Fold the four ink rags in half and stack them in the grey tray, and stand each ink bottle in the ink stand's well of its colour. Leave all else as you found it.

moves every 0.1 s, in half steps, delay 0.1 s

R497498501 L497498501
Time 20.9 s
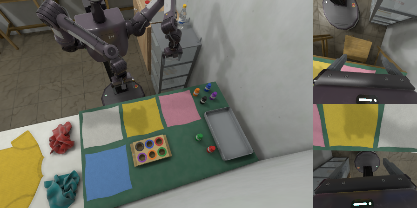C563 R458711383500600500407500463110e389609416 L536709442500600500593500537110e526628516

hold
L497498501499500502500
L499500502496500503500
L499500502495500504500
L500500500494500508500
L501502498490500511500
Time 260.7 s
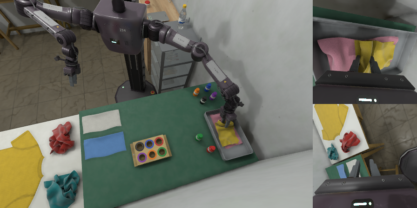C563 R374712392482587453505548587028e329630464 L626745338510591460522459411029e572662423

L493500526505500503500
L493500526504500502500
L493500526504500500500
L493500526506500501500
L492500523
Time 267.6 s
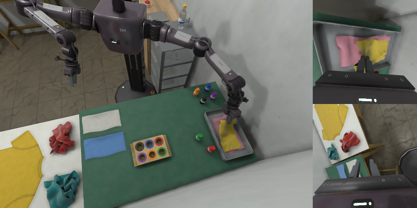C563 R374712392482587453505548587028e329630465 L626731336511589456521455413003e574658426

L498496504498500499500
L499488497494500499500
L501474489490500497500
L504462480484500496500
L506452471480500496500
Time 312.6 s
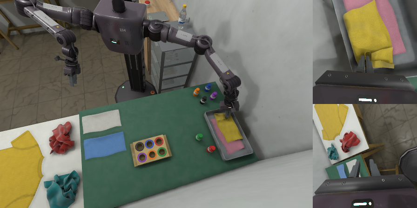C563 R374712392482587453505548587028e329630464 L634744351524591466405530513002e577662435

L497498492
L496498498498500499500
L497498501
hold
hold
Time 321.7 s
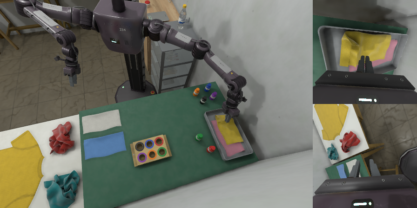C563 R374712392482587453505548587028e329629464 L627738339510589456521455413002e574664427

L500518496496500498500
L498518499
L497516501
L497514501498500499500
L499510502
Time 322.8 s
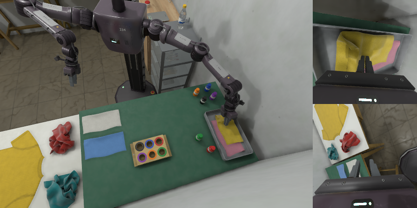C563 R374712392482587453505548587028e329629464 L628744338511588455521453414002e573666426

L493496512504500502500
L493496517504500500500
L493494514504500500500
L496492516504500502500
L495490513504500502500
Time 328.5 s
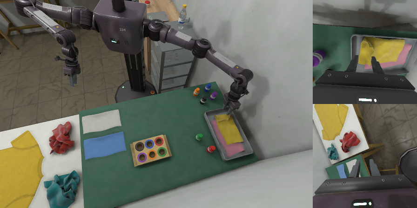C563 R374712392482587453505548587028e329629464 L627732356505597476523476406040e574660426

hold
L501498507 B500500499
L504498514500498500500 B500500497
L511496522500496500500 B500500493
L517496532500496500500 B500500489
L521496538498494499500 B500500486
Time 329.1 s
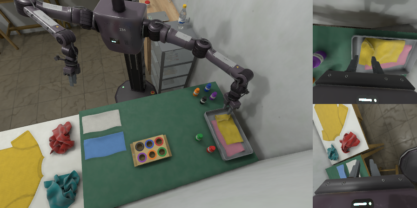C563 R373712393481587453506548587028e329629467 L628732357505597477523476406040e573660426

L526498545498494499500 B500500483
L530498550500492500500 B500500481
L534498552500492500500 B500500480
L533498553500492500500 B500500479
L535498554500492500500 B500500479
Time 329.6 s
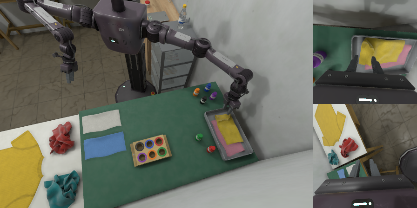C563 R367712399478587455513548587028e327629476 L628732357506597476523476406040e573659426

L534498552500492500500 B500500480
L532498551500492500500 B500500481
L526498545500492500500 B500500483
L522496539501494498500 B500500485
L518496530500496500500 B500500488
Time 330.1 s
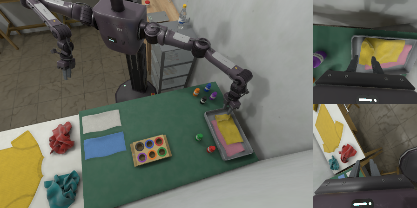C563 R360712405475587456519548585028e327629485 L628732357506597476523476406040e571658425

L511498522 B500500492
L505498512500498500500 B500500496
L501498507
hold
hold
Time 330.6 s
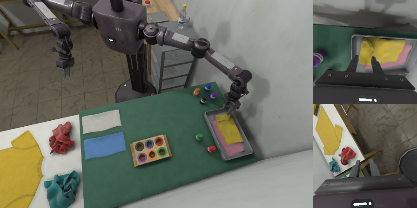C563 R359712407474587457521548585028e327629487 L627732356505597477523476406040e571658424

L498498504
hold
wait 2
R498504504 L498496504
R498514504e502512496 Le497514494
R499524502e502524496 Le497526492
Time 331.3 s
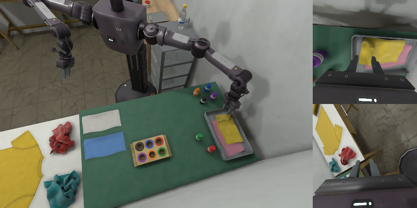C563 R358714408474587457521548585028e327631487 L628732357506597477523476406040e571659424

R499528502e502530496 Le496532491
R499526502e502528496 Le497530489
R498524504e502524496 L496498503e497526489
R498516504e502516496 Le496518491
R498508504
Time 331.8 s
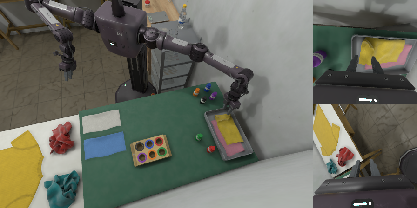C563 R358721407474587457521548585028e327638487 L628732357505597477523476406040e570666422

hold
hold
hold
L500502500503498495506
L502504496508498489518
L504504493512496481500
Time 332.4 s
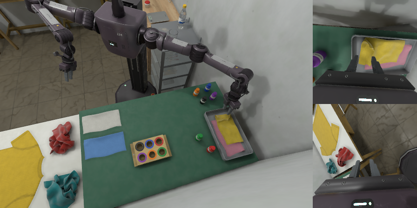C563 R359721408474587457521548585028e327638487 L628733356508597479523477405040e570666422

L504506488515496476529
L506506489517496473500
L507506488517494473539
L506508489516494474500
L506510492514496478500
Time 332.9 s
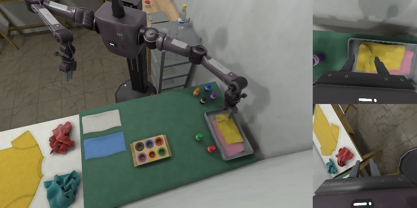C563 R358721407474587457521548585028e327638487 L630735352531595494523486404074e568668417

L504514497510498485500
L500518500506498492500
L498520504505500496500
L498522504505500498500
L498522504
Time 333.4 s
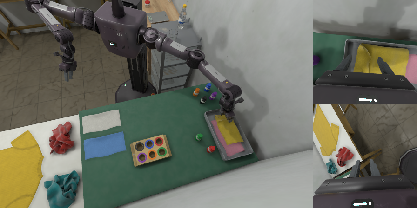C563 R358721408474587457521548585028e327638487 L631740351541591502523492403079e565670412

L497522501504500497500
L498516504
L496510503501500498500
hold
hold
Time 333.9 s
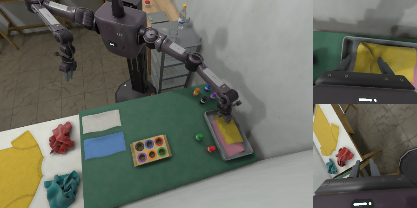C563 R358721407474587457521548585028e327638487 L631745351542590505524494403079e564672410

L498498504500500500500
R499498502
L498498504
L498498504500500500493
L492496503
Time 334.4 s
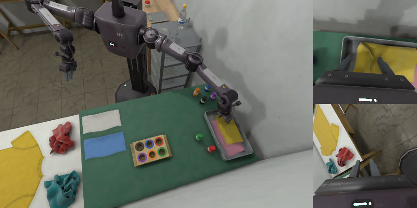C563 R359721407474587457521548585028e327638487 L631745351542591505524494403079e563672410

L484496501499500502486
L483496502
L482496504499500502480
L486498506
L492498507499500502495
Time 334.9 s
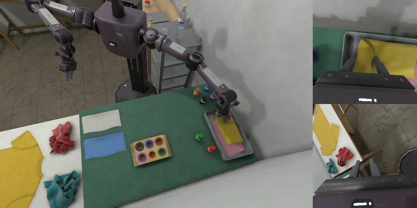C563 R358721407474587457521548585028e327638487 L627745351541591505524494403059e565671413

L497496510
L497496510500500500495
L497494510
L499490511500500500495
L500488509
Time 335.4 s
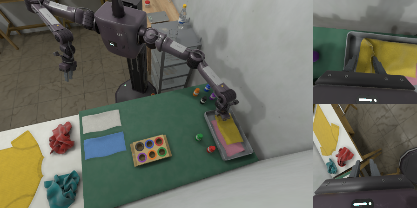C563 R359721407474587457521548585028e327638487 L627744353541591505524495403044e567670415

L500488509500500500495
L502488510
L502490510
L502490510
L502492510
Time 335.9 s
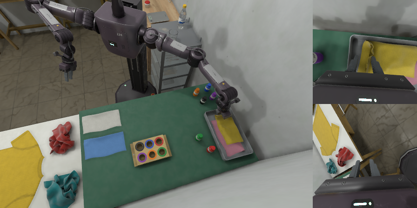C563 R359721407474587457521548585028e327638487 L627742355541591505524495403039e568669417

hold
hold
hold
hold
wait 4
L499502502
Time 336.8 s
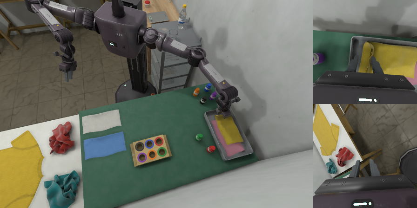C563 R359721407474587457521548585028e327638487 L628741355541591505524495403039e568669417

L501508503500500500496
L503510504
L503510504500500500491
L501506507
L500500509500500500486
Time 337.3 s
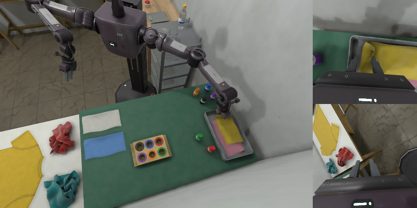C563 R359721407474587457521548585028e327638487 L628744355541591505524495403030e567670416

L500494509
L500492509498500499495
L499492511
L499492511500500500495
L498494508
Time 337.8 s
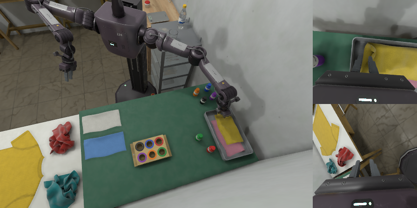C563 R359721407474587457521548585028e327638487 L629743357541591505524495403015e569668419

L498496508
L500500509
L500504509
hold
hold
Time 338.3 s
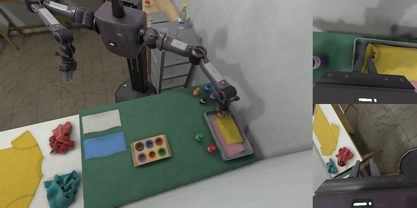C563 R359721407474587457521548585028e327638487 L629744358541591505524495403015e569668420

L498498504
hold
L496496503500500500504
L495490502
L491484500500500500513
L490482497
L492484494500500500513
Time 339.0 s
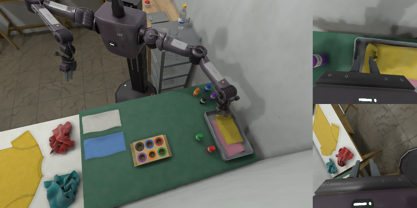C563 R359721407474587457521548585028e327638487 L627741358541591505524495403028e569668420

L495490493
L497494494500500500507
L499498493
L501500494498500499506
L501502494499500502500
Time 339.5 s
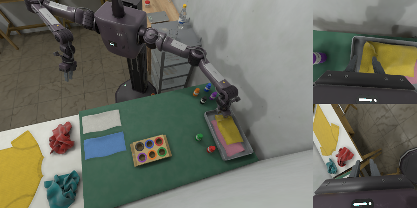C563 R359721407474587457521548585028e327638487 L627740355541591505524495403050e568669418

L500504496
L500506496499500502500
L503508499
hold
hold
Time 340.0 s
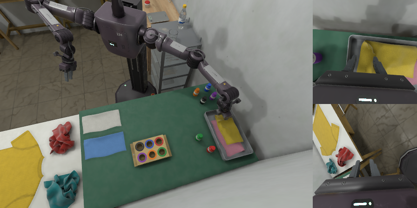C563 R359721407474587457521548585028e327638487 L628742353539592505524495403050e566670414

hold
L497490501500500500512
L496484495500500500519
L495486493
L495492493500500500522
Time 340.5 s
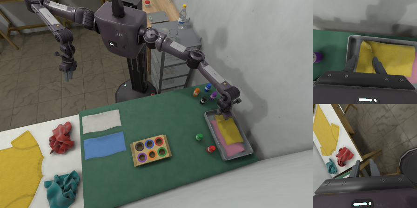C563 R358721407474587457521548585028e327638487 L627740352539592505524495403054e565670413

L494500495499500497500
L496504495
L498510499501500498500
L497514501501500498493
L498514504
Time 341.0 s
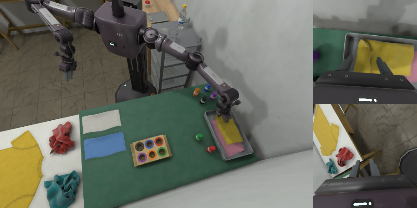C563 R359721407474587457521548585028e327638487 L627743350541591505524495403072e564671411

L499514506500500500487
L498508508
L495502509498502499482
L496496512
L498494512500500500496
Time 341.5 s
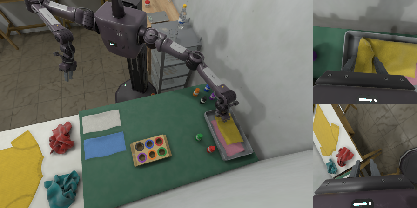C563 R359721407474587457521548585028e327638487 L627745352541591505523494403054e566671414

L498492508499500502500
R499500502 L498492508498500504496
L500490509
L502488510
L502488510501500503500
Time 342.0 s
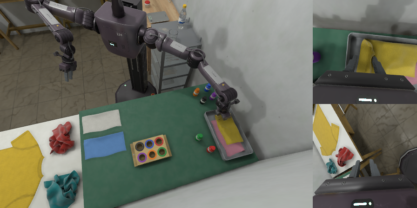C563 R359721407474587457521548585028e327638487 L627743353540592504523494403046e567670416

L501492507500500504500
L500496504
hold
L498496504
hold
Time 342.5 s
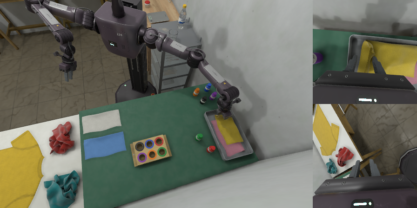C563 R359721407474587457521548585028e327638487 L627742354538593504523495403046e567670415

L498498504
L501506503497500501500
L504512502496500500495
L505514503496500500500
L504512505495500502489
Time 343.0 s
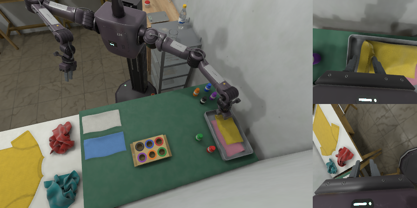C563 R359721407474587457521548585028e327638487 L628745354537593502523493403046e567670416

L501506507
L498500508497500501483
L496498507497500501500
L497498510496500503495
L497498510
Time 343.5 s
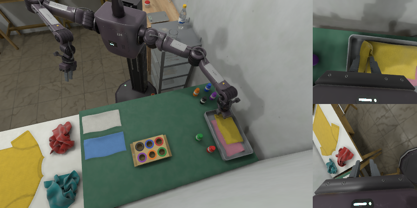C563 R359721407474587457521548585028e327638487 L628746355536593499524490403024e569669419

L498498508
L496496507497500501500
L496496507498500504500
hold
L498498504
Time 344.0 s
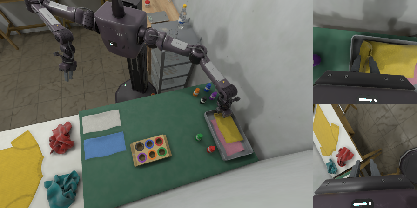C563 R359721407474587457521548585028e327638487 L628746356534594498524490403024e570668421

hold
L498498504
hold
L498502504
L499506502
L499504497
L501500494
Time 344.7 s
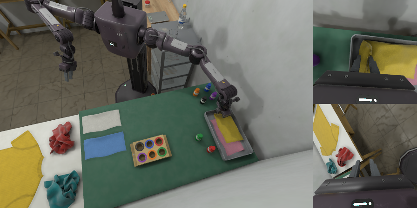C563 R359721407474587457521548585028e327638487 L628747356534594498524490403024e569668420

L501500489499500497500
L501498489500500496506
L501494494
L501490498500500500512
L499488506
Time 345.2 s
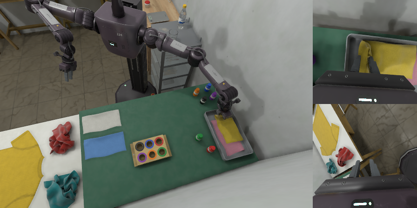C563 R359721407474587457521548585028e327638487 L629746353536593499524490403036e568670417

L495490509
L496492512497500501500
L497496510495500502500
L499500506492500503500
L498502504490502502500
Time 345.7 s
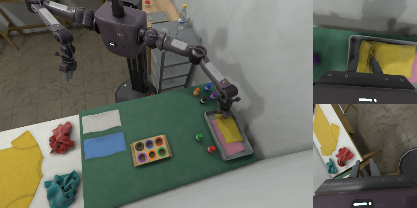C563 R359721407474587457521548585028e327638487 L628745355534594495524487404036e570667422

L498506504490502502500
L498508504489500503500
L498506504
hold
hold
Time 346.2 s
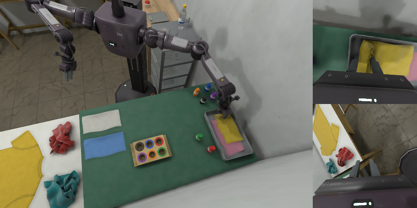C563 R358721408474587457521548585028e327638487 L628746355533594489524481405036e572664426

hold
hold
L498498504500500500490
L497498505500500500490
L496496507500500500490
L498494508500502500490
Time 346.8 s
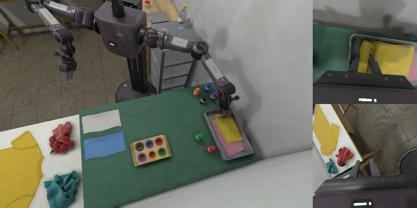C563 R359721407474587457521548585028e327638487 L628746355533594489524481405026e572664427

L498494508
L498496508500500500490
L498496508
L496496507502500501500
L496498507504500500497
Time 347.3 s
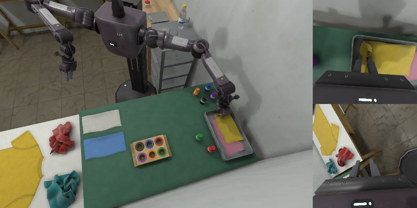C563 R359721407474587457521548585028e327638487 L628746357532594490523482404016e572663428

L497498505504500500492
hold
L498498504500500500508
hold
hold
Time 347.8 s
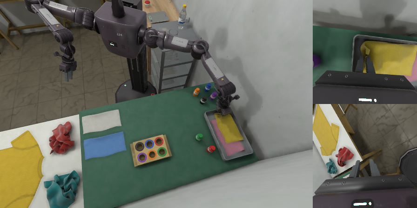C563 R359721407474587457521548585028e327638487 L628746357532594492523484404013e572664427

hold
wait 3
L500498504500500500492
L500498504500500500492
L498500504500500500492
L497500505
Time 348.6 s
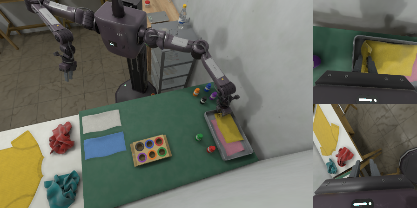C563 R359721407474587457521548585028e327638487 L628746357532594492523484404010e572664427

L498498504500500500495
hold
hold
L498498504
hold
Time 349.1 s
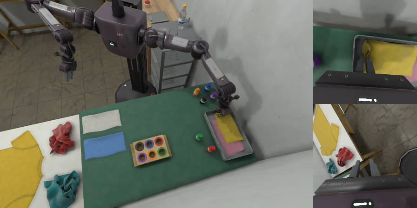C563 R359721407474587457521548585028e327638487 L628746358532594492523484404005e572664427

hold
hold
hold
L499498502500500500490
hold
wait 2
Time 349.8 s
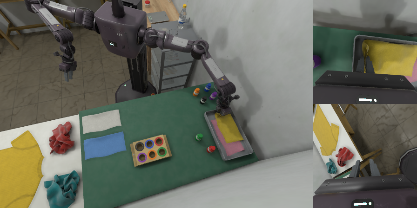C563 R359721407474587457521548585028e327638487 L628746358532594492523484404004e572664427

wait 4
L500494500498500499500
L501488498496500500500
L499482497494500499500
L499476497492500498500
L500474496492500498500
L499476493490500497500
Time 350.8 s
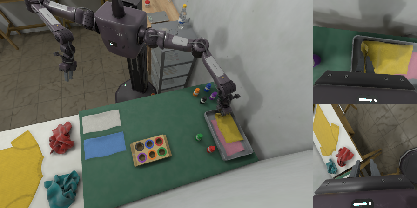C563 R359721407474587457521548585028e327638487 L628742356533594488523480405004e573661430

L500478491488500496500
L501476489488500498500
L500476491488500498500
L500478491488500496500
L499482493490500497500
